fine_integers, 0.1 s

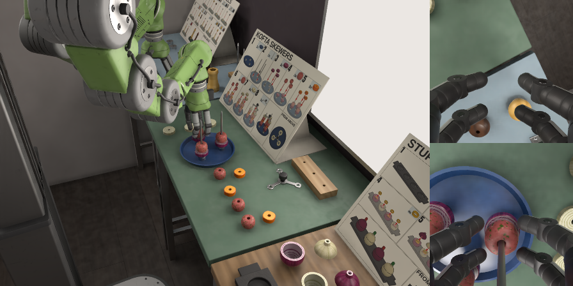R 400 197 64, 0 0 -100, 8 100 0, 31, tips 19 -24 146, 18 24 146, -18 23 146, -18 -24 146. L 359 458 129, 0 0 -100, -82 57 0, 29, tips 18 23 146, 18 -22 146, -18 -22 146, -18 22 146. Base. Camera 11 -794 795, 33 73 -59, 91 -42 -1
39977,19655,6430,-1331,-31387,-3,3137,1892,-2380,14600,1842,2357,14589,-1842,2316,14595,-1842,-2386,14628,35947,45755,12886,14603,-27765,41,2883,1840,2333,14622,1842,-2150,14590,-1842,-2166,14603,-1842,2216,14599,0,0,0

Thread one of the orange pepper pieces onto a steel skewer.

39962,19681,6788,-1331,-31388,-2,3508,1894,-2491,14594,1842,2611,14583,-1842,2539,14590,-1842,-2630,14621,35941,45750,12889,14605,-27770,22,1930,1840,2022,14549,1842,-1689,14531,-1842,-1704,14543,-1842,1858,14537,11,-13,-1
